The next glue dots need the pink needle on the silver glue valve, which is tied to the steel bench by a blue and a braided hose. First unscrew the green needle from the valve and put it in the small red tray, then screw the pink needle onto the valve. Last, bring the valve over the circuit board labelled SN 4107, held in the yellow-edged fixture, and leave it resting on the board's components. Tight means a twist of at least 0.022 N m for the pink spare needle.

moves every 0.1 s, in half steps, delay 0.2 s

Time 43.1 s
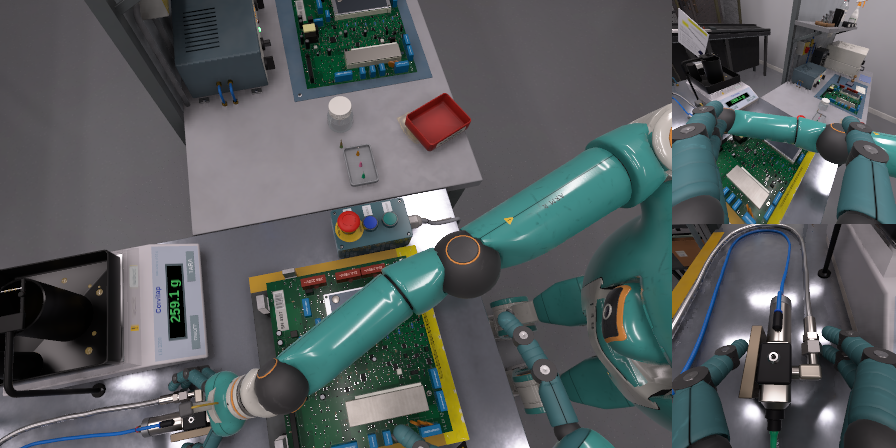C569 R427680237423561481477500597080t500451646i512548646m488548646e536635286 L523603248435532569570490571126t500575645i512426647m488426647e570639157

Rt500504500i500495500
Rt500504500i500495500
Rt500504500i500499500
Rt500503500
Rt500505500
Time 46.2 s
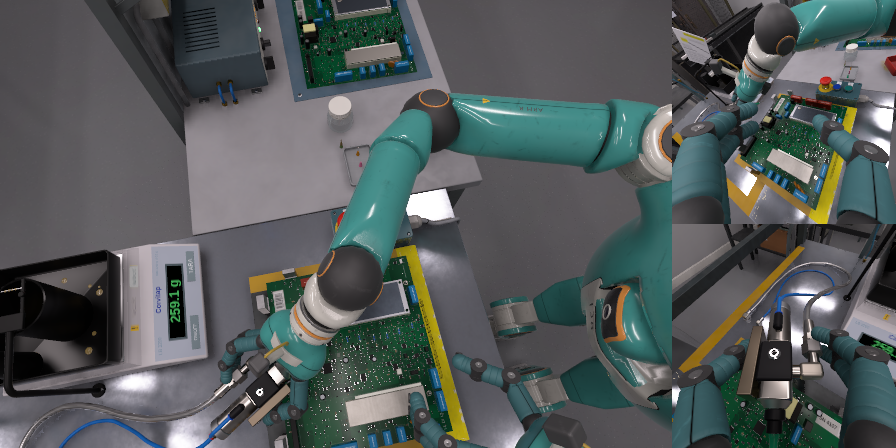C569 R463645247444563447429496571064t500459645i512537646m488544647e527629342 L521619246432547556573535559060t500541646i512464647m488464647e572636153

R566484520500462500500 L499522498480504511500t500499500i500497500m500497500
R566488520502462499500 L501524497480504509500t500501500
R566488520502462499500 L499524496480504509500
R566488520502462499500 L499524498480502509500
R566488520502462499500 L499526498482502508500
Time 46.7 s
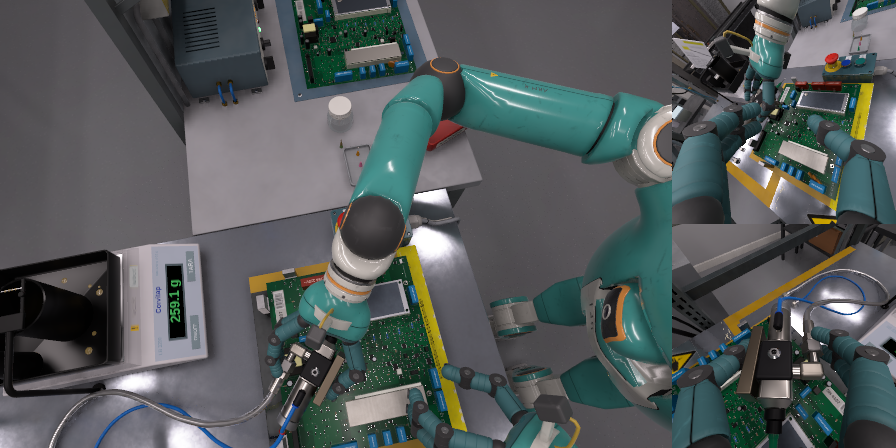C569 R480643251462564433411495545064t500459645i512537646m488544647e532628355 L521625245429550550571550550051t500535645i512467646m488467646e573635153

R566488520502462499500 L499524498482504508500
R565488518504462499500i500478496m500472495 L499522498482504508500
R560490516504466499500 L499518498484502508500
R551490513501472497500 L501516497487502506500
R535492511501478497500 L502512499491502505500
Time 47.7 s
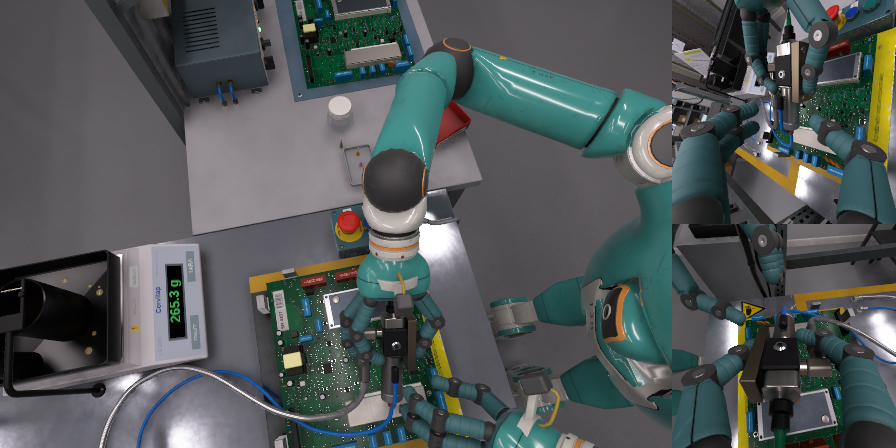C569 R509639259501568426400494493052t500465645i512520644m488549646e536629364 L520635244425554539565570530055t500537645i512465646m488465646e572634153

hold
Ri500501500m500462493 L494514500507502502500
L485530501515504501500
L481538500518502503500
Rm500460493 L480536503518502503500
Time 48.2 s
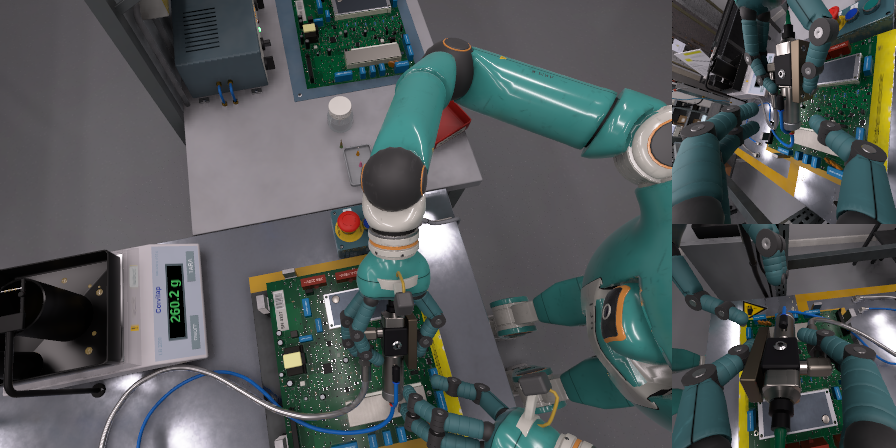C569 R509639259502567426400495492053t500465645i512522645m488549646e536629364 L520637244425553540565569531055t500537645i512464646m488464646e573636153

L481528506513502502500
L480520509507502502500
L483514512
L485512511e492502509
hold
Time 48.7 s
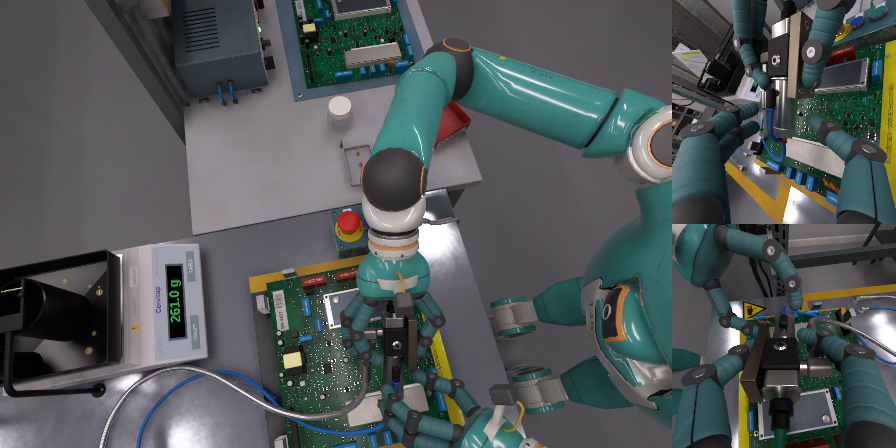C569 R509639259502568426400495492053t500465645i512522644m488549646e536629364 L514645245425546548565566538055t500537645i512464646m488464646e578648151

hold
R502498499
Ri500502501m500461493
L500500500t500496500i500504500m500504500
Lt500495500i500505500m500505500
Lt500495500
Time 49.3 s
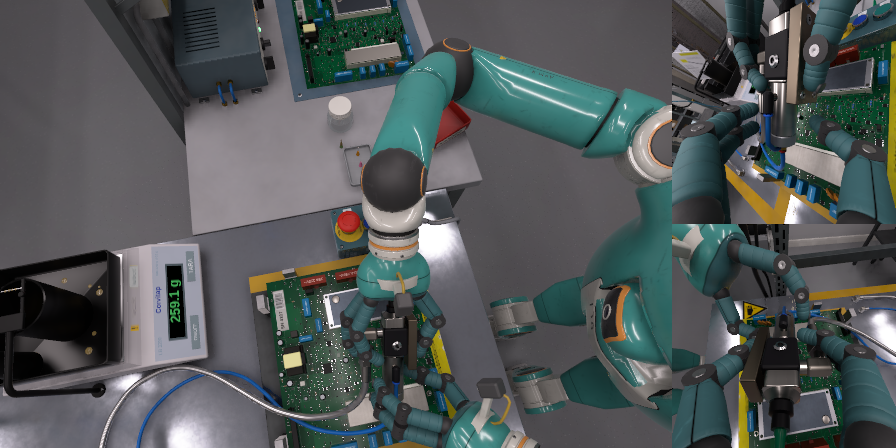C569 R509639259502568426400495492053t500465645i512522644m488549646e536629364 L512647247425546548565566538055t500537645i512464646m488464646e577648153

Lt500495500i500505500m500505500
Lt500495500i500505500m500505500
Lt500495500i500505500m500505500
Lt500495500i500505500m500505500
Lt500495500i500505500m500505500
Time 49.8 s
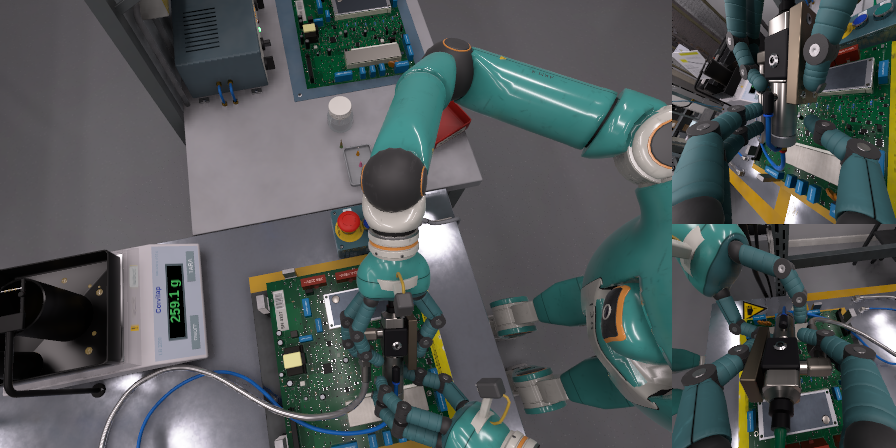C569 R509639259502568426400495492053t500465645i512522645m488549646e536629364 L512647247425546548565566538042t500530646i512471647m488471647e577648153

Lt500495500i500505500m500505500
Lt500495500i500505500m500505500
Lt500495500i500505500m500505500
Lt500495500i500505500m500505500
Lt500495498i500504499m500503499
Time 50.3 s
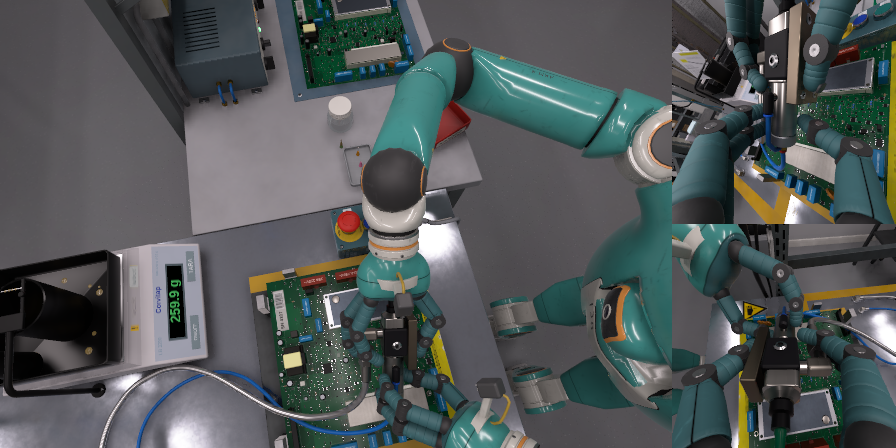C569 R509639259502568426400495492053t500465645i512522645m488549646e536629364 L512647247425546548565566538029t500523645i512477647m488477647e577648153

Lt500484494i500512496m500511496
Lt500474487i500520492m500519492
Lt500471486i500523491m500522491
Lt500471486i500523491m500523491
hold
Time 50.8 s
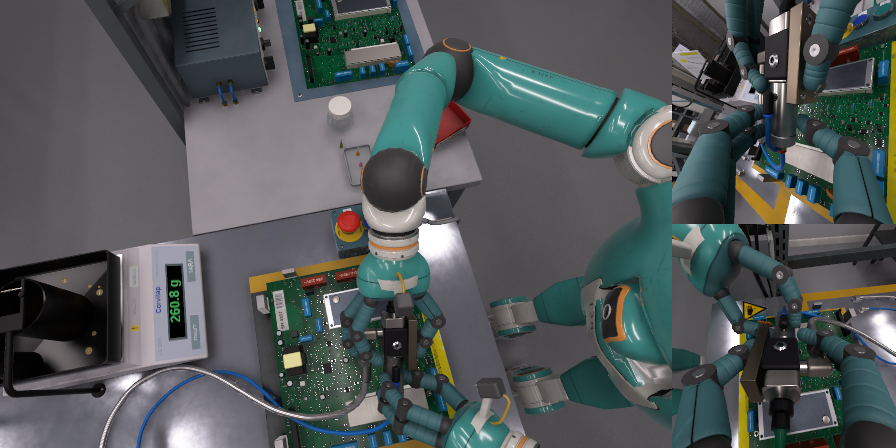C569 R509639259502567426400495492053t500465645i512522645m488549646e536629364 L512647247425546548565566538023t500520645i512480647m488480646e577648153

hold
R500500500t500523494i500505501m500466495
Rt500507502i500512503m500481501
Rt500486506i500531506m500497504
Rt500466502i500539505m500515503
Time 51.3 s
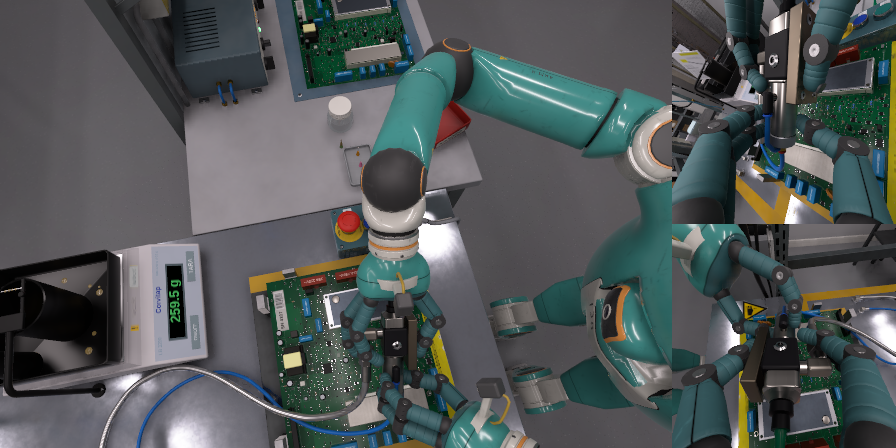C569 R509639259502567426400495492053t500465645i512522645m488549646e536629364 L512647247425546548565566538022t500519645i512480646m488480646e577648153

R502500499t500463498i500543499m500521500 L503496501502500499500
Rt500476496i500526496m500519498
Rt500489497i500515496m500513497
Rt500495498i500506498
hold
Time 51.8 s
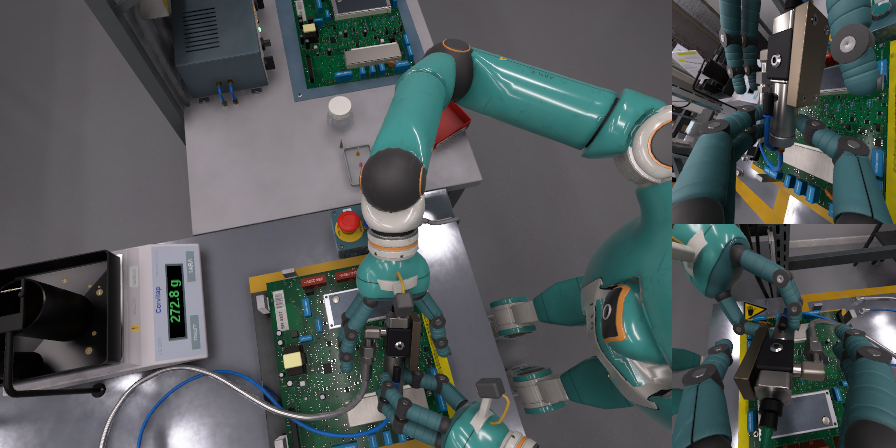C569 R509639259503567426400495491121t500429647i512568649m488567648e536629364 L512647247426546549566565538022t500520645i512481646m488480647e577648152

R500490513t500508499i500492499m500492499
R499470534t500512500i500489500m500488500
R499456553499504496500t500512500i500489500m500489500
R501450565497508491500t500509500i500489500m500489500
R502460563493514485500t500507500i500489500m500489500
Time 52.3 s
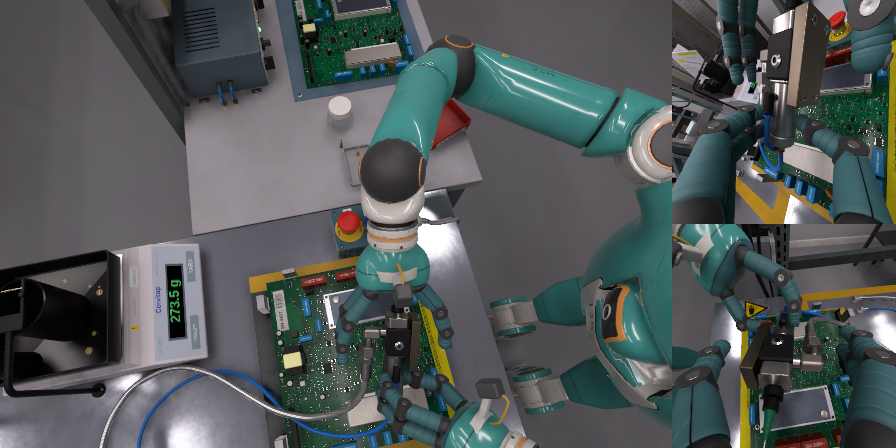C569 R509636262503567426400495491116t500433646i512566647m488565647e537628366 L512647247426546549565565538022t500520645i512481646m488480647e577648152

R505476547489520479500t500506500i500489500m500489500
R507492534487522475500t500506500i500489500m500489500
R509500527487524475500t500506499i500489497m500489496
R509502522487524475500t500507499i500489493m500489492e539494540
R509504522487522475500t500508500i500488487m500487486e540490537
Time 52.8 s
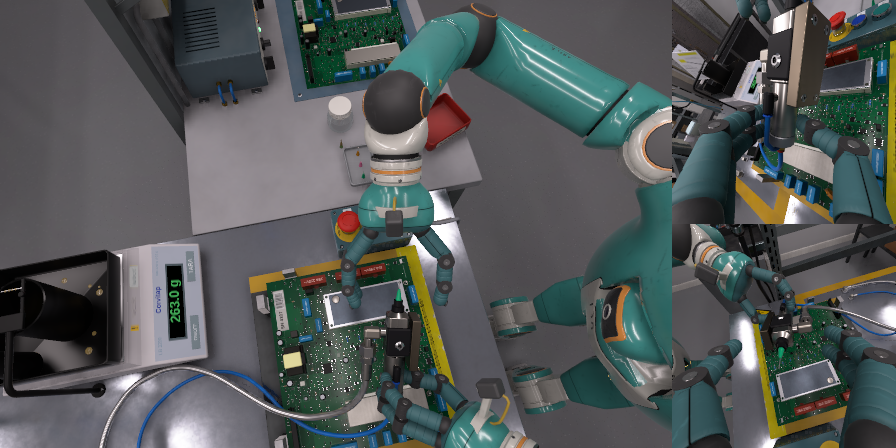C569 R510627276502562421400508504090t500444646i512552647m488551647e546625378 L512647247426546549565565538022t500520645i512481646m488480647e577648152

R507504521488522477500t500509497i500488486m500488487
R506504517491518480500t500509494i500489491m500489492 Lt500473487m500524490
R506502511492524465500t500509490i500489495m500490496
R504500505496540436500t500512487i500490499m500489499
R501502502497550417500t500511490i500488500m500489500
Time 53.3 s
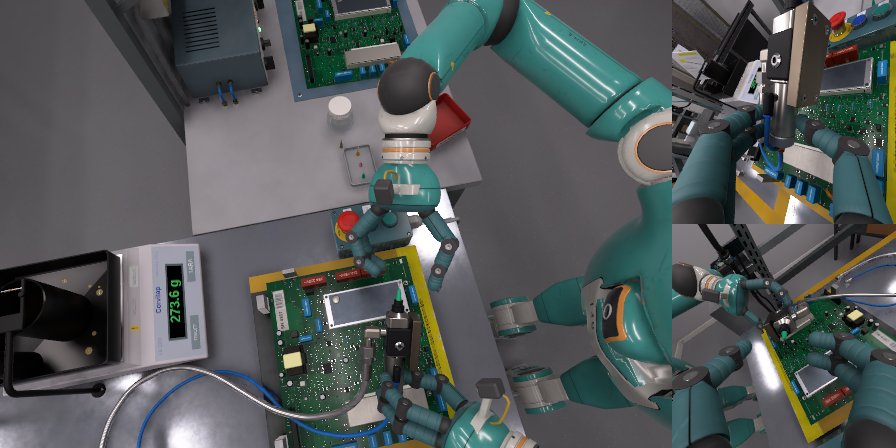C569 R512628282497552414409534524056t500457643i512531632m488530632e556623388 L512647247426546549565565538022t500520645i512481646m488480647e578648152

R502500499497552410500t500508494i500495500m500495500
R502500499497552408500t500506498i500495500m500495500
R500500500497552408500t500505500i500497500
R500500500497554408500t500505500
R502498499497554410500t500508500
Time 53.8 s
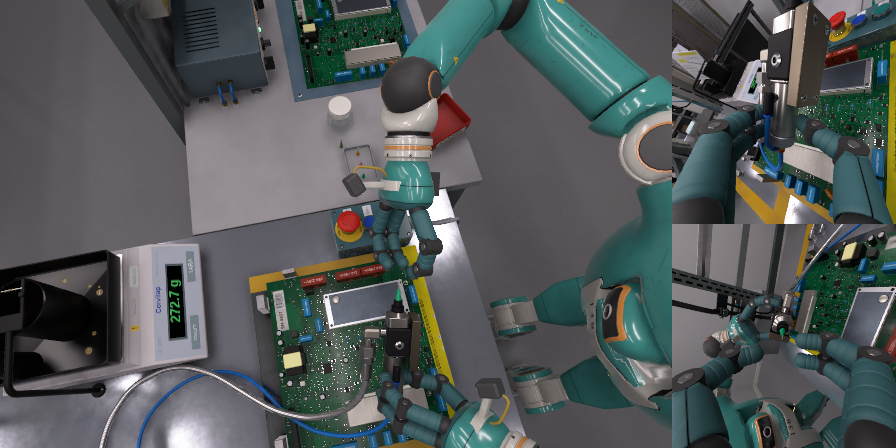C569 R512628283496550414472582549030t500472630i512519631m488518631e559617390 L512647247426546549565565538022t500520645i512481646m488480647e578648152

R502500499497552410500
R502500499497552408500t500506500
R500500500499554408500t500500499i500499499m500499499
R501500502499554408500t500502498i500497498m500497498
R500500500497552408500t500500499i500499500m500499500
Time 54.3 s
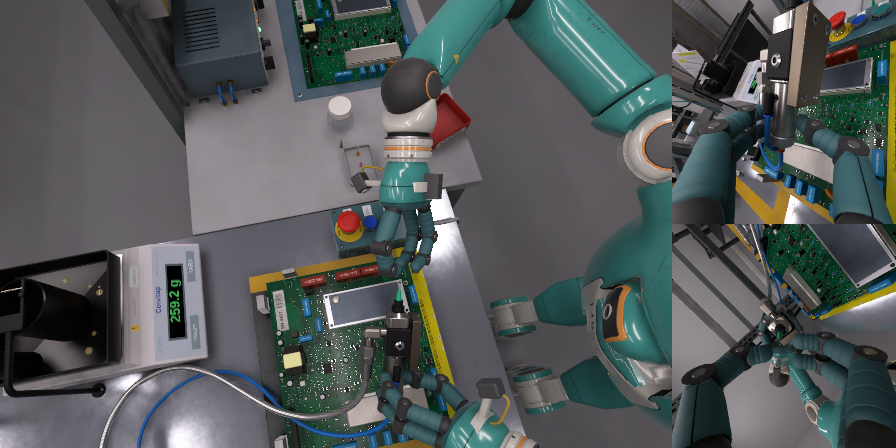C569 R512628282496550414558572539019t500480630i512516631m488516631e560612390 L512647247426546549565565538022t500520645i512481646m488480647e578648152

R502500499497552408500t500502501i500501501m500501501
R500500500497552410500m500502501
R502500499499554410500i500501500
R502500499499554410500
R500500500497554408500
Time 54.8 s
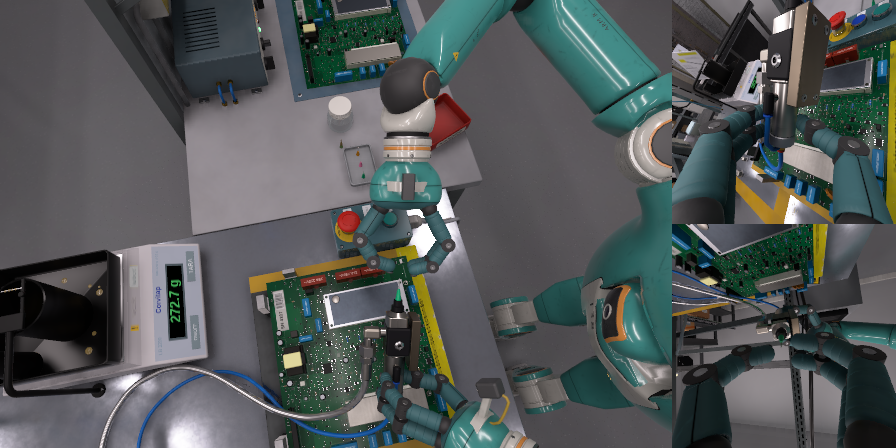C569 R512628283496550414599488489016t500482630i512516631m488515631e561608390 L512647247426546549565565538022t500520645i512481646m488480647e578648152

R500500500496552413500
R500500500498548418500
R502498499498536437500
R501498502499520465500
R501500502501510483500
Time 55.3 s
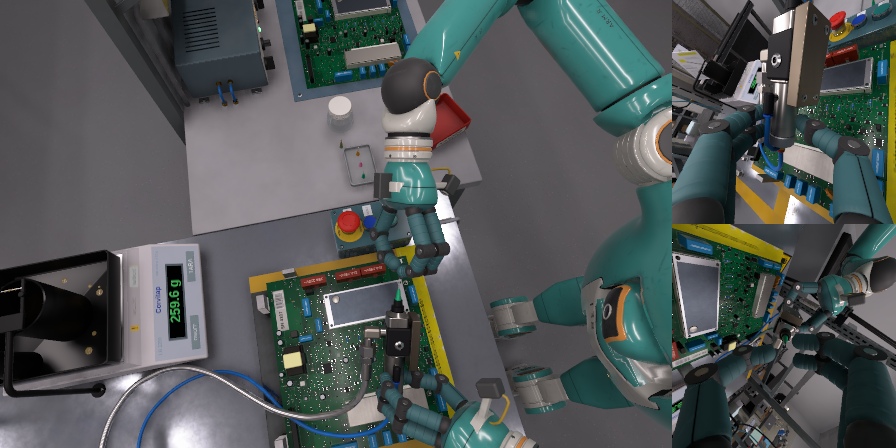C569 R512628283496550414551427455016t500483630i512516631m488516631e562605389 L512647247426546549565565538022t500520645i512481646m488480647e578648152

R500500500500504494500
R502500499499502498500
hold
R500500500
hold
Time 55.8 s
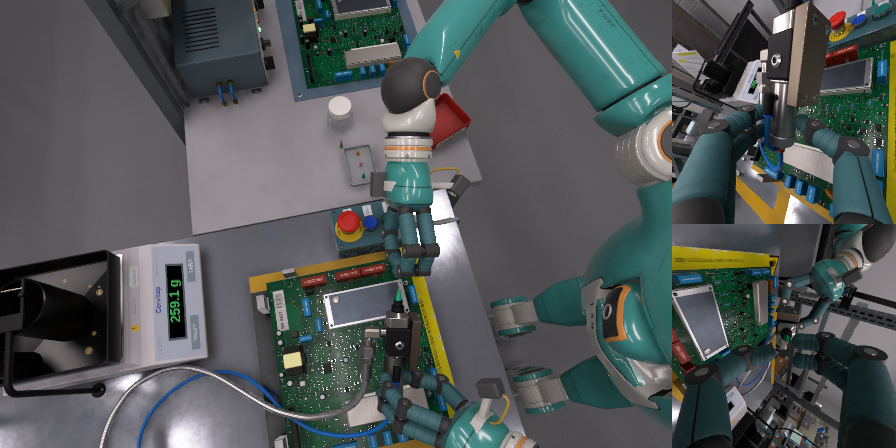C569 R512628283496550414524417450016t500483630i512516631m488516631e562605390 L512647247426546549565565538022t500520645i512481646m488480647e578648152

hold
R503502491 Lm500525489
R506506479
R504510473e484502489
R502512474e483500487
R501512478e486500490
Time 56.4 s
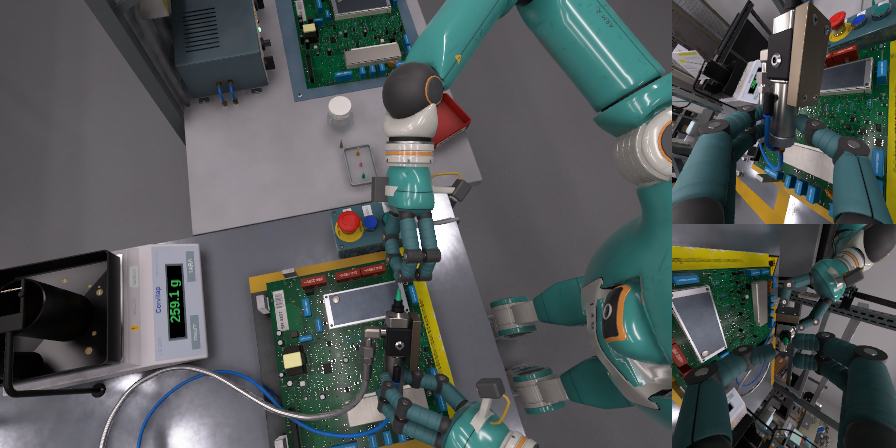C569 R512628280496550414524417450016t500483630i512516631m488516631e561605389 L512647247426546549565565538022t500520645i512481646m488480647e578648152

R501508485
R501504491
R501504496
hold
hold
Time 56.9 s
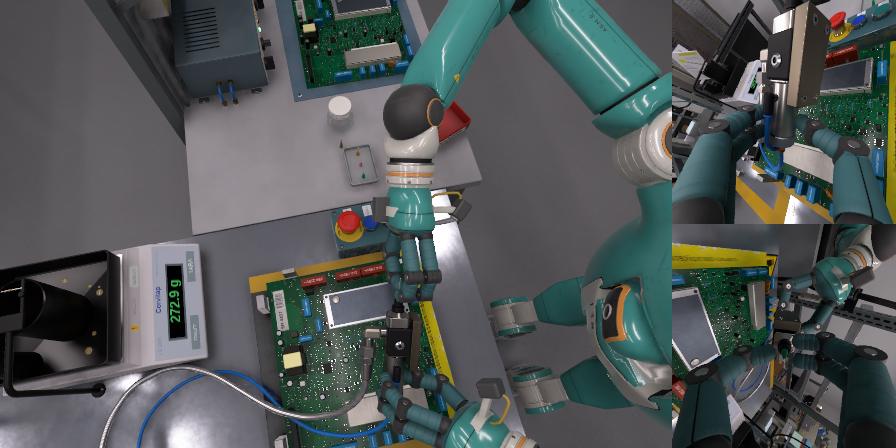C569 R512631275496550414524417450016t500483630i512516631m488516631e557605386 L512647247426546549565565538022t500520645i512481646m488480647e577648152

hold
R499498498
R497498499
hold
R500500500
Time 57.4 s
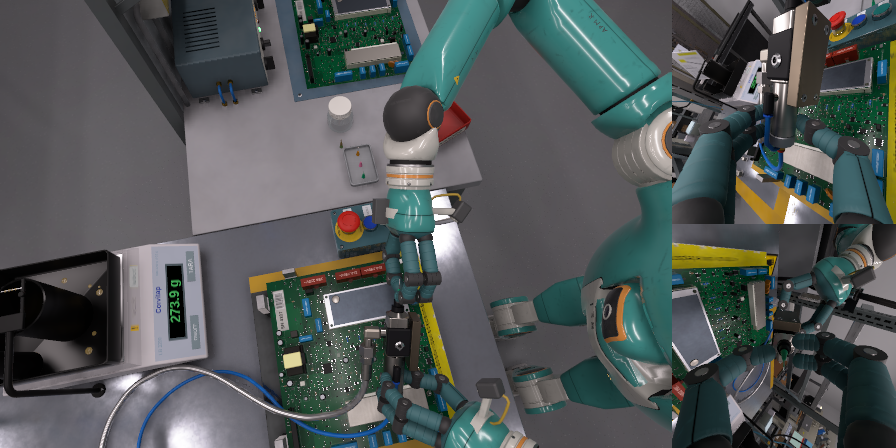C569 R512631275496550414524417450016t500483630i512516631m488516631e557605386 L512647247426546549565565538022t500520645i512481646m488480647e577648152

hold
hold
hold
Rt500505500i500495500m500495500
R503500501
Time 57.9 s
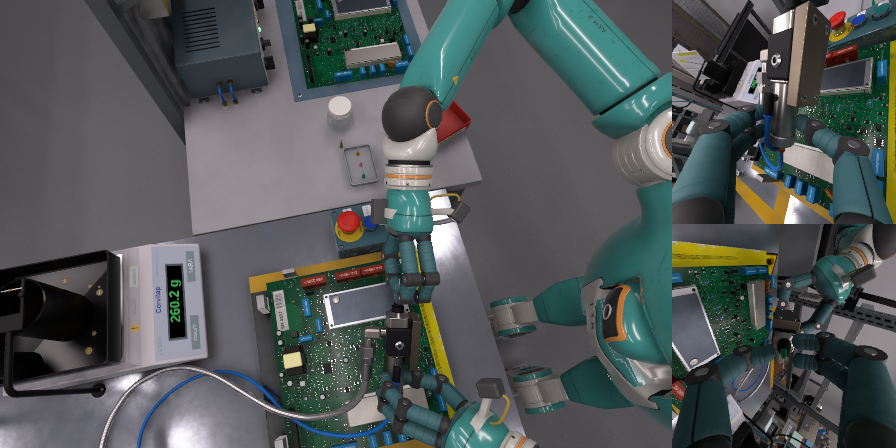C569 R512631275496550414524417450016t500483630i512516631m488516631e557606386 L512647247426546549565565538022t500520645i512481646m488480647e577648152

Rt500505500i500495500m500495500
Rt500504500i500495500m500495500
Rt500503500i500495500m500495500
Rt500504500i500495500m500495500
Rt500504500i500495500m500495500
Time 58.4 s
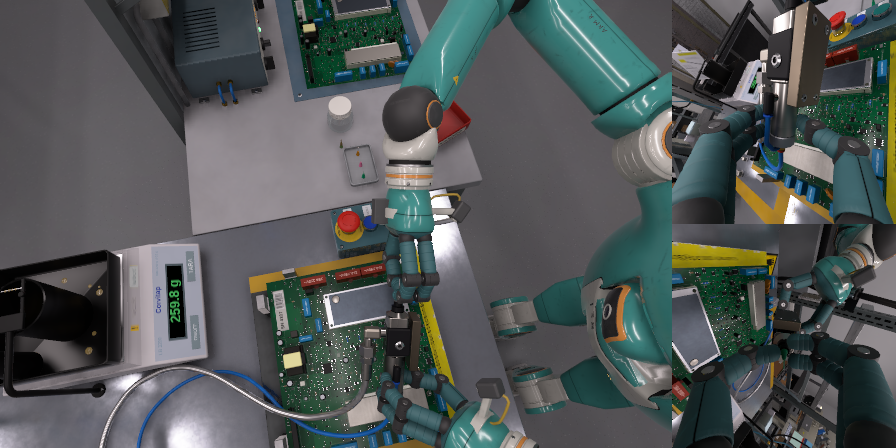C569 R512631275496550414524417450006t500488630i512511631m488511631e557606386 L512647247426546549565565538022t500520645i512481646m488480647e577648152

Rt500500499i500500499m500499499
Rt500506495i500496497m500494496
Rt500512490i500492494m500489492
Rt500516487i500488492m500486490
Ri500491494m500485490
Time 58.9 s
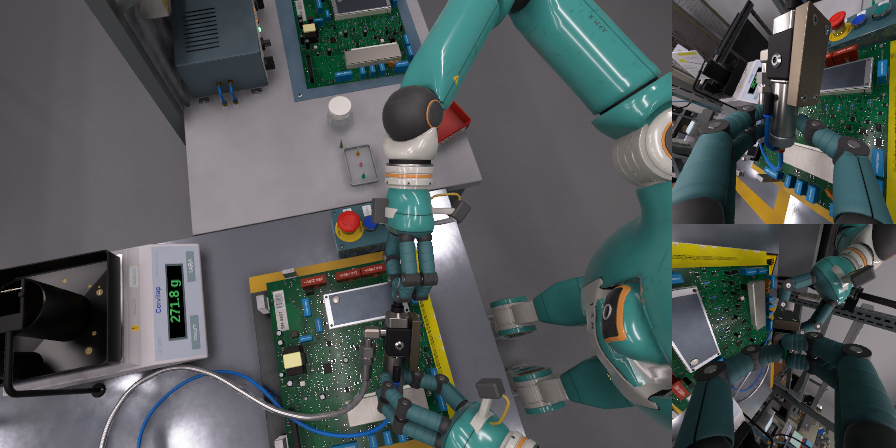C569 R512631275496550414524417450000t500490630i512505630m488508631e557605386 L512647247426546549565565538022t500520645i512481646m488480647e577648152

Rt500517488i500492496m500483490
hold
hold
Rt500517487i500492495m500481489
Ri500493502
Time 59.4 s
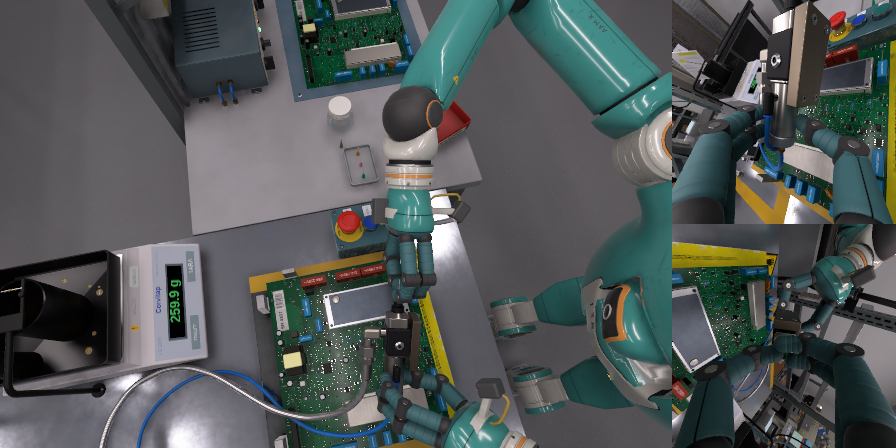C569 R512631275496550414524417450000t500492630i512499627m488509631e557606386 L512647247426546549565565538022t500520645i512481646m488480647e577648152

Ri500503506
Ri500504506
Ri500506507m500481488
R500500500i500505506
Ri500505505
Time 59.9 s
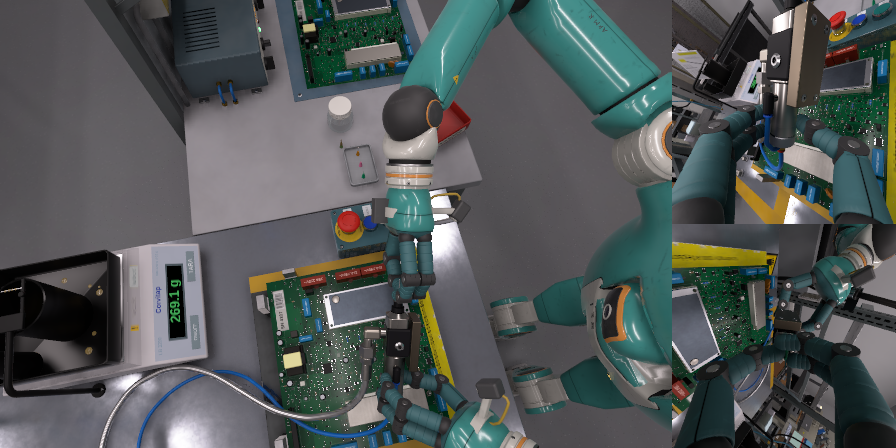C569 R512631275496550414524417450000t500492631i512500632m488509632e557605386 L512647247426546549565565538022t500520645i512481646m488480647e578648152

Ri500505505
Lt500474488i500522490m500525488
hold
hold
R502500499500492513500
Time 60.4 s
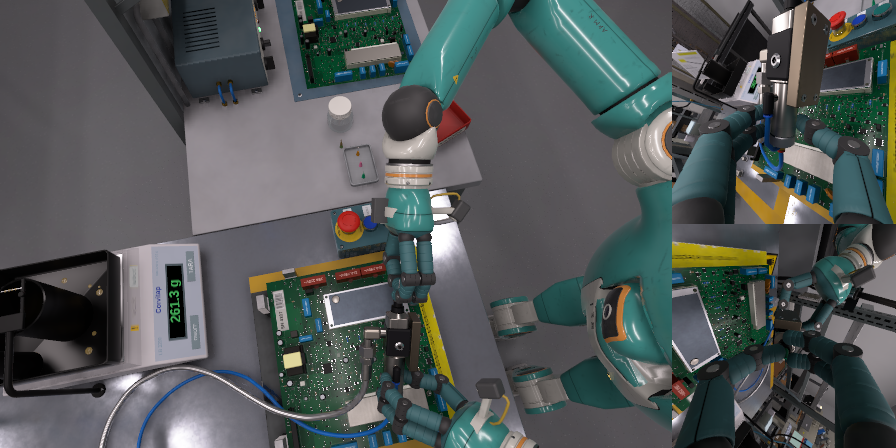C569 R512631275496550414524417450000t500493631i512508641m488510632e557606386 L512647247426546549565565538022t500520645i512481646m488480647e578648152

R500500500501482527500
R500502500501476542500
R498504501502472550500
R501502502502470550500
R500502500501472546500
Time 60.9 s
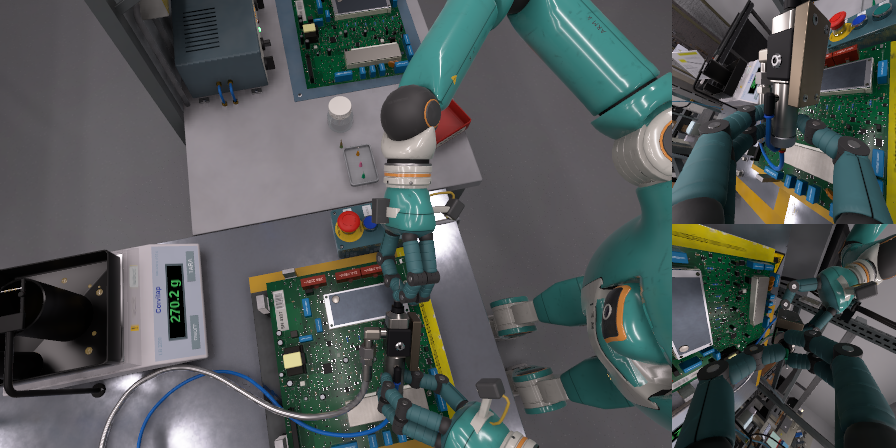C569 R512631275496550414539421453000t500493631i512508641m488510632e557607386 L512647247426546549565565538022t500520645i512481646m488481646e578648152

R500502500501484529500
R500500500
hold
hold
R498500501501482527500i500502502
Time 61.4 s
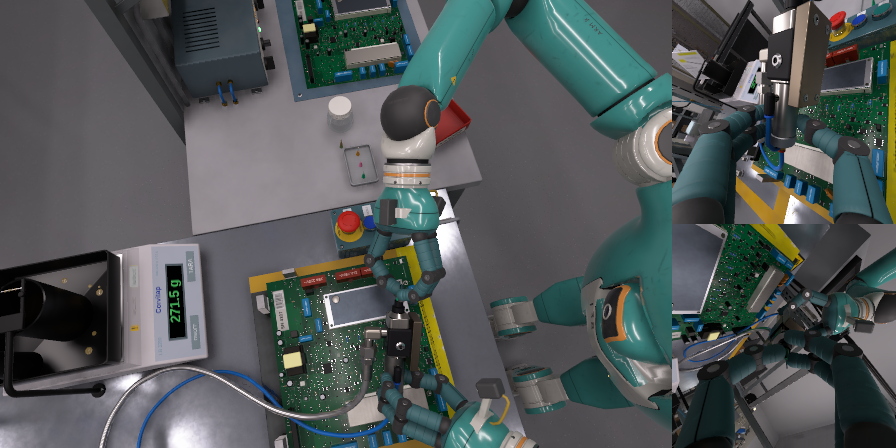C569 R512632276496550414574443463000t500493631i512508641m488510632e557608387 L512647247426546549565565538022t500520645i512481646m488481646e578648152

R496500501502466556500t500510492m500488493
R496500499501462567500i500502502
R496500499501462567500i500502502
R497500499501462567500i500502502
R497498499501460567500i500502502e495508497
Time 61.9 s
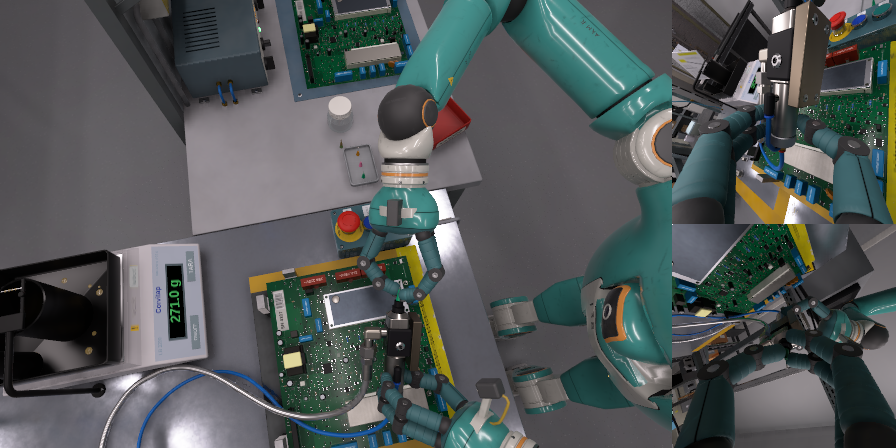C569 R511632276496550414594472480000t500493630i512510643m488510632e556611386 L512647247426546549565565538022t500520645i512481646m488481646e578648152

R497498499501460567500
R497498499502462569500
R497496499502462569500
R497496499501462567500
R497498499501462567500
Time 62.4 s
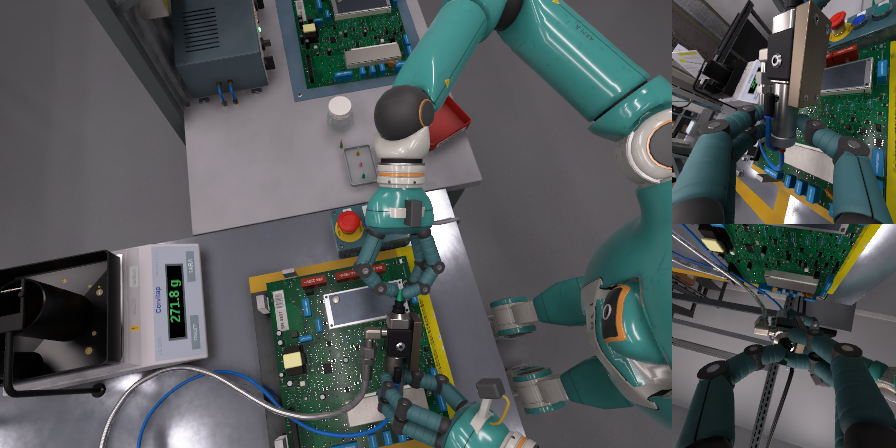C569 R510632276496550414592535516001t500493630i512513646m488510632e555614386 L512647247426546549565565538022t500520645i512481646m488481646e577648152

R497496499501462567500
R499496498501460567500
R499496498501462567500
R499494498501462567500
R501496497502462569500e494512494
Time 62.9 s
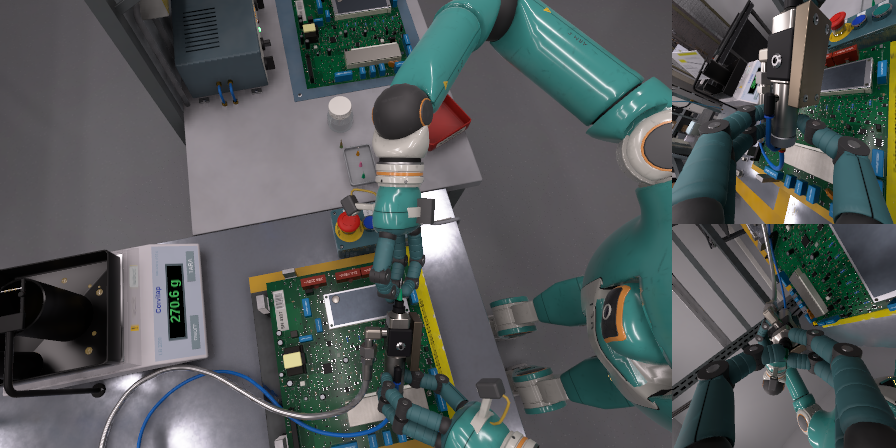C569 R509631275497550413542579544001t500493630i512513646m488510632e553619385 L512647247426546549565565538022t500520645i512481646m488481646e577648152

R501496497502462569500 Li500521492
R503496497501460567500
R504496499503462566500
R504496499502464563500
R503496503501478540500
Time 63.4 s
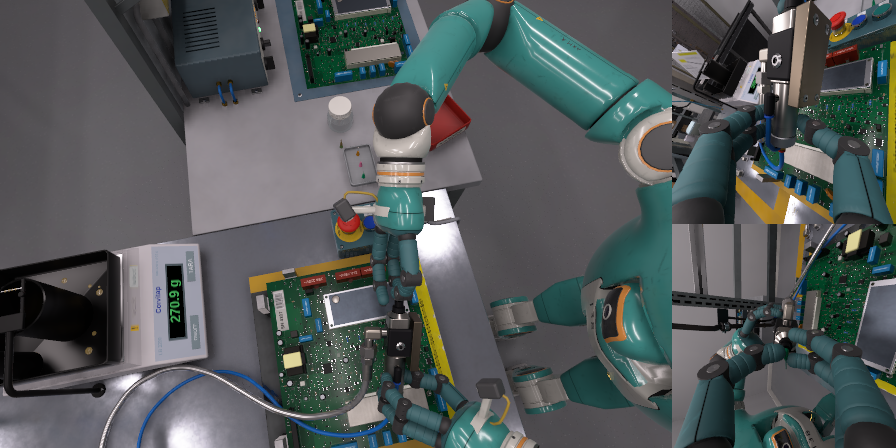C569 R510630275496550413470582549001t500493630i512513646m488510632e551624384 L512647247426546549565565538022t500520645i512481646m488481646e577648152

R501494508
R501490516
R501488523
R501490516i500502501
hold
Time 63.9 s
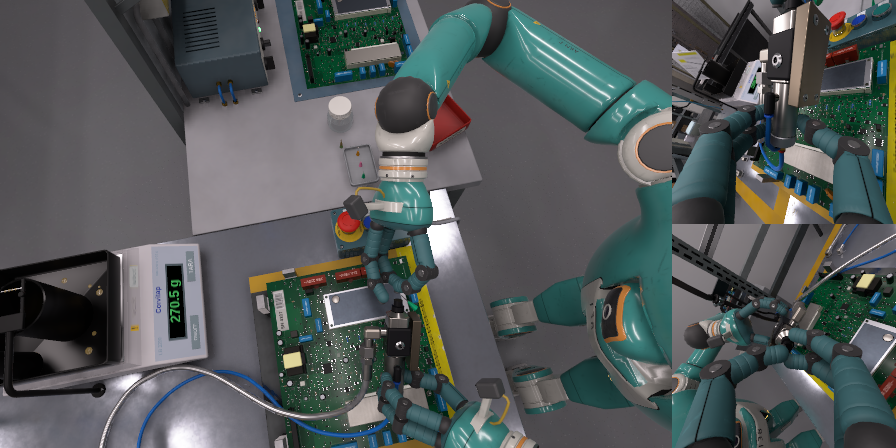C569 R510628277496550413439567542000t500498626i512513646m488504629e552626384 L512647247426546549565565538022t500520645i512481646m488481646e577648152

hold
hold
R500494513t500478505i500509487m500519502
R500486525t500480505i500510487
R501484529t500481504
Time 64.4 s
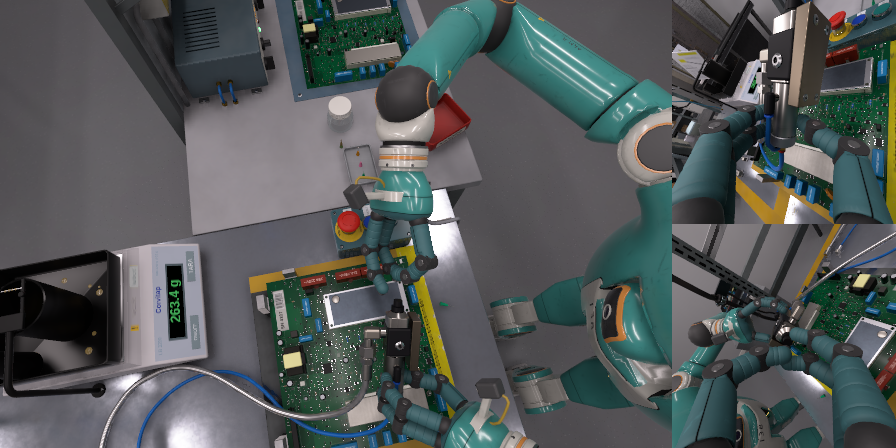C569 R510627279496550413439568542000t500499626i512515647m488504629e553625385 L512647247426546549565565538022t500520645i512481646m488481646e577648152

R502486525t500490501i500504493
R501490515i500501496e511486509
R500496506t500498500
R501498504
Rt500500499
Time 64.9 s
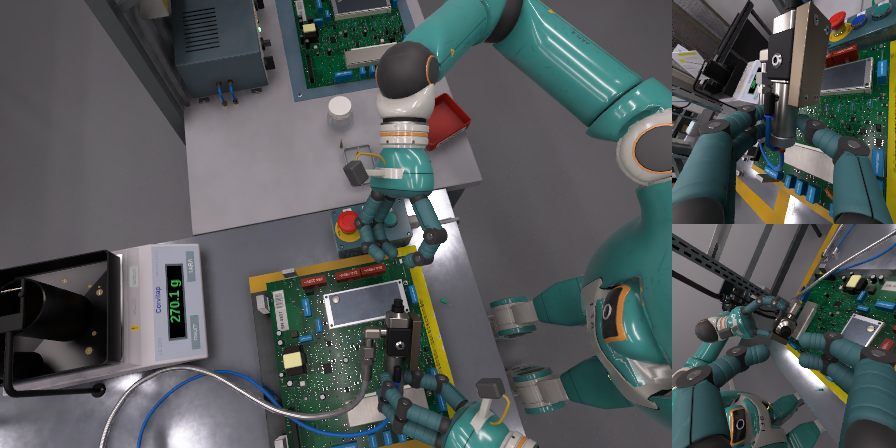C569 R510623285496550413439568542029t500476630i512522631m488522631e557622389 L512647247426546549565565538022t500520645i512481646m488481646e577648152

hold
hold
hold
R510510499508504497500t500505500i500495500m500495500
R519520500516512492500
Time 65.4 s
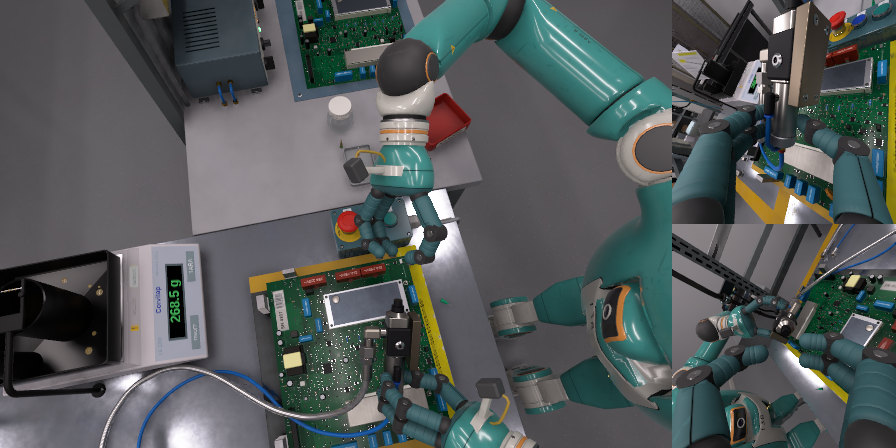C569 R510623285496550413439568542029t500476629i512523631m488523631e557622389 L512647247426546549565565538022t500520645i512481646m488481646e577648152

R527526499521516489500i500495500m500495500
R532532500525518487500t500503500i500496500m500496500
R532534500525520487500
R532534500525522487500t500503500
R532536500527522487500t500501499i500498499m500497499
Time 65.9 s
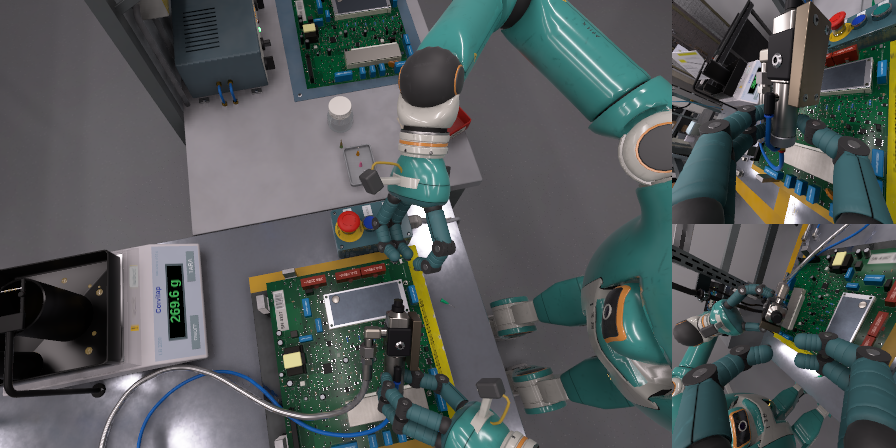C569 R515629285491563423450564558019t500481629i512517631m488517631e559616390 L512647247426546549565565538022t500520645i512481646m488481646e577648152

R532534500527520487500t500501500i500499500m500499500
R532534500527520487500t500501499i500498499m500498499
R530534501527520487500t500501500i500500501m500501500
R530534501525520487500
R531534498525520487500t500500501
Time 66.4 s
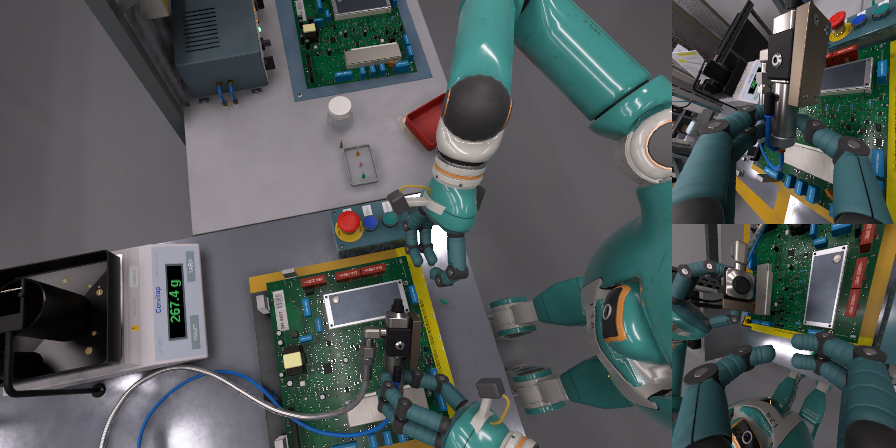C569 R523638286486579441469554579015t500483629i512515630m488515630e556612387 L512647247426546549565565538022t500520645i512481646m488481646e577648152

R529534499527520487500
R529534499527520487500
R530536501525522487500
R530536501525522487500
R529536499527520487500
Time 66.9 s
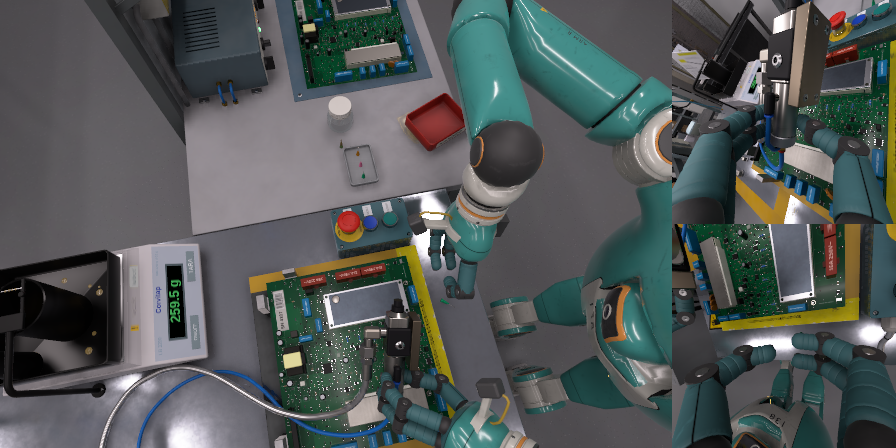C569 R532649286489594467494532594015t500483630i512515631m488515630e546613377 L512647247426546549565565538022t500520645i512481646m488481646e577648152

R528540497527520487500
R526552496526520489500
R523564492524518490500
R515572487515512493500
R505572484507506496500
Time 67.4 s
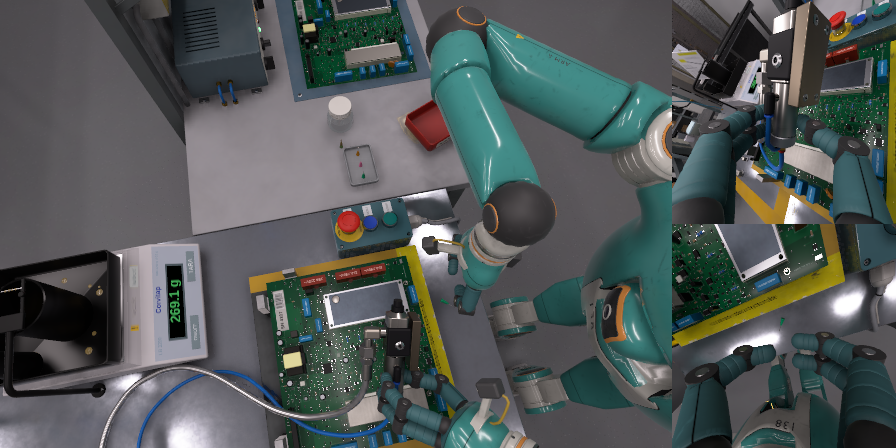C569 R539661286496600493516508598015t500483630i512515631m488516630e536616363 L512647247426546549565565538022t500520645i512481646m488481646e577648152

R499560485
R499542490
R498522494
R499510496
hold
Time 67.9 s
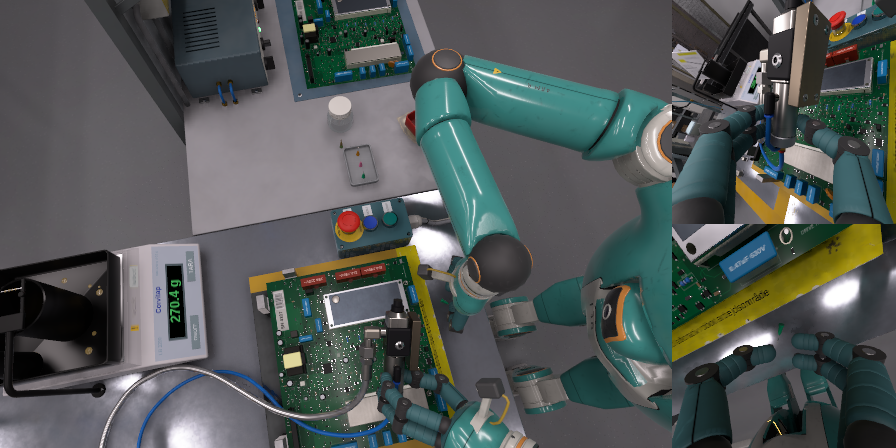C569 R541678283500600501523499597015t500483630i512515631m488516630e532626356 L512647247426546549565565538022t500520645i512481646m488481646e577648152

hold
hold
R500512500e501500502
R497522499
R495522497
